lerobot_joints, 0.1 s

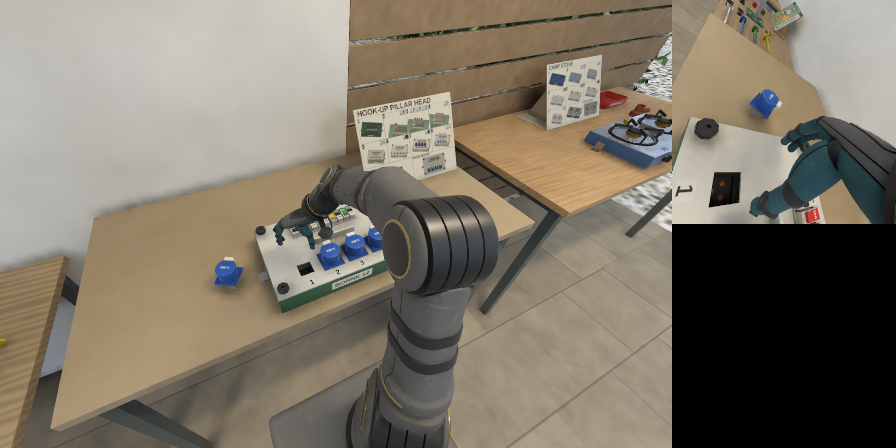R joints 39 13 30 110 36 46 -85, 477 14 141, 0 -1 -100, 62 78 0, 69, tips 12 -2 104, 18 80 105, 4 80 105. Torso joints 510. Base. Camera 13 124 666, 65 -30 -70, -43 -90 0
{"j1.pos": 39.3, "j2.pos": 13.1, "j3.pos": 30.3, "j4.pos": 109.7, "j5.pos": 36.3, "j6.pos": 46.3, "j7.pos": -85.1, "grip.pos": 85, "thumb_x.pos": 12.3, "thumb_y.pos": -1.7, "thumb_z.pos": 104.5, "index_x.pos": 18.1, "index_y.pos": 79.7, "index_z.pos": 105.4, "middle_x.pos": 3.8, "middle_y.pos": 79.7, "middle_z.pos": 105.1, "t1.pos": 510.0, "forward.pos": 0.0, "left.pos": 0.0, "turn_left.pos": 0.0}

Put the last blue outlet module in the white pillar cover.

{"j1.pos": 28.9, "j2.pos": 13.5, "j3.pos": 31.3, "j4.pos": 109.5, "j5.pos": 32.0, "j6.pos": 35.0, "j7.pos": -66.6, "grip.pos": 86, "thumb_x.pos": 12.3, "thumb_y.pos": -1.6, "thumb_z.pos": 104.5, "index_x.pos": 18.1, "index_y.pos": 80.0, "index_z.pos": 105.3, "middle_x.pos": 3.8, "middle_y.pos": 79.9, "middle_z.pos": 105.1, "t1.pos": 510.0, "forward.pos": 0.0, "left.pos": -0.1, "turn_left.pos": 0.0}
